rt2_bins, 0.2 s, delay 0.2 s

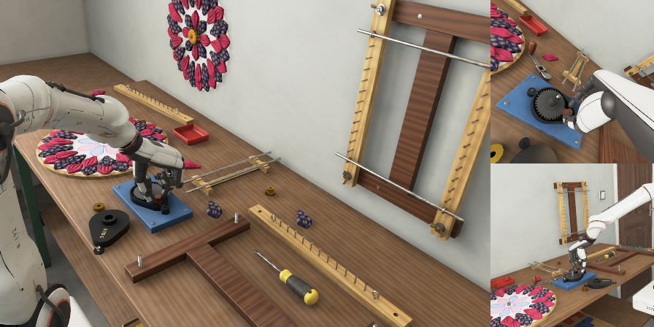R 466 267 856, -1 1 -100, 100 -1 -1, 9, tips 22 44 176, 23 87 178, 8 62 106, -14 57 94, -30 56 84. Base. Camera -7 -596 1524, 58 64 -50, 76 -64 5

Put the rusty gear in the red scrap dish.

0 128 128 128 128 128 128 245 128 125 128 128 127 128 128 128 128 128 128 128 128 128 128 128 128 128
